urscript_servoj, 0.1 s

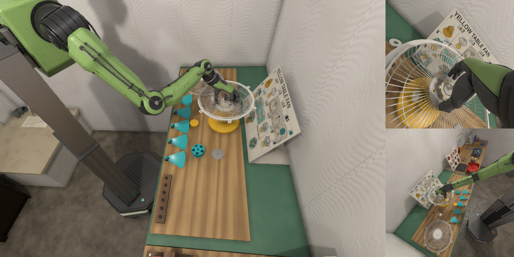R joints 10 36 84 -77 49, 483 -504 168, -12 -12 -99, 60 -80 3, 73, tips 15 3 124, 24 91 125, 6 91 125, -10 41 66. Torso joints 929. Base. Camera -152 -857 887, 44 42 -79, 62 -78 -7
servoj([0.1791, 0.6282, 1.4641, -1.3389, 0.8611])
rq_move(62)
set_thumb([0.015, 0.003, 0.124])
set_index([0.024, 0.091, 0.125])
set_middle([0.006, 0.091, 0.125])
set_ring([-0.010, 0.041, 0.066])
set_torso([0.929])
set_base([0.000, 0.000, 0.0000])

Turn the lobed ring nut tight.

servoj([0.1675, 0.6285, 1.4707, -1.3123, 0.8086])
set_thumb([0.014, 0.003, 0.124])
